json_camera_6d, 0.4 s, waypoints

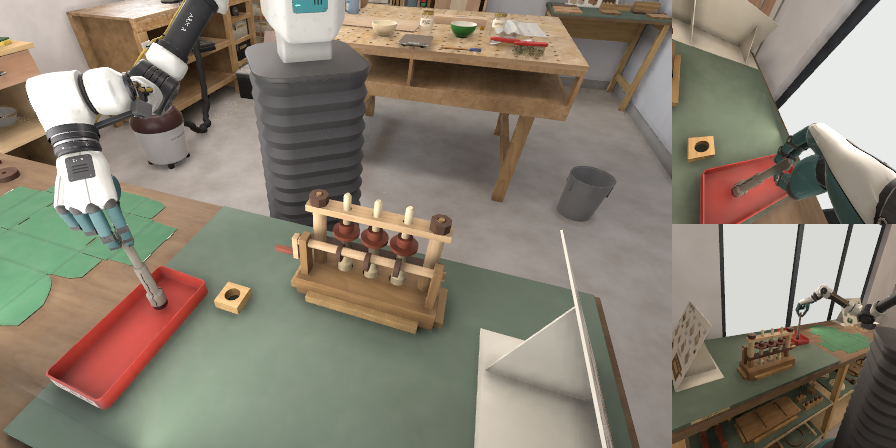R -348 20 579, 3 81 58, 43 52 -74, 6, tips 14 37 124, 24 59 125, 6 57 124, -9 41 58, -21 41 53. Base. Camera 607, 1 -76 -65
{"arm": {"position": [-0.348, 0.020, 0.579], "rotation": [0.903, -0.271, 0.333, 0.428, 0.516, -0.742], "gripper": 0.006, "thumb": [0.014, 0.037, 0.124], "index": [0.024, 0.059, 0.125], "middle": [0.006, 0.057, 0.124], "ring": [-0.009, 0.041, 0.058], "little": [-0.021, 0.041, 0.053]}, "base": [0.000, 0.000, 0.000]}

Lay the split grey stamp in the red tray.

{"arm": {"position": [-0.369, 0.052, 0.534], "rotation": [0.912, -0.262, 0.315, 0.409, 0.523, -0.748], "gripper": 0.000, "thumb": [0.016, 0.046, 0.122], "index": [0.022, 0.052, 0.123], "middle": [0.006, 0.054, 0.123], "ring": [-0.010, 0.042, 0.057], "little": [-0.021, 0.041, 0.052]}, "base": [0.000, 0.000, 0.000]}
